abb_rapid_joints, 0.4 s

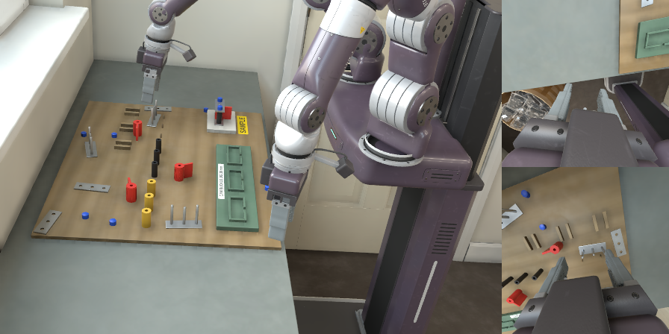R joints 7 50 7 76 1 40 -2, 579 -247 103, 12 -1 -99, -10 -100 0, 72. L joints 38 6 27 119 0 28 -58, 291 368 152, 0 0 -100, -34 -94 0, 50. Torso joints 703. Base. Camera 448 1184 759, -9 -85 -52, -99 5 11
T_ROB_R: MoveAbsJ [6.6,49.7,7.5,76.2,0.7,39.6,-1.6], vmax, fine, tool0;
T_ROB_R: g_MoveTo 72.0;
T_ROB_L: MoveAbsJ [38.1,5.9,27.2,118.8,0.4,27.8,-58.3], vmax, fine, tool0;
T_ROB_L: g_MoveTo 50.2;
Set_torso [703.3];
Set_base [0.0,0.0,0.0];

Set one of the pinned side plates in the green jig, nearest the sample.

T_ROB_R: MoveAbsJ [8.3,54.5,4.4,69.6,0.3,51.5,-2.8], vmax, fine, tool0;
T_ROB_L: MoveAbsJ [38.2,5.9,27.2,118.8,0.4,27.8,-58.3], vmax, fine, tool0;
Set_base [0.0,-0.1,0.0];
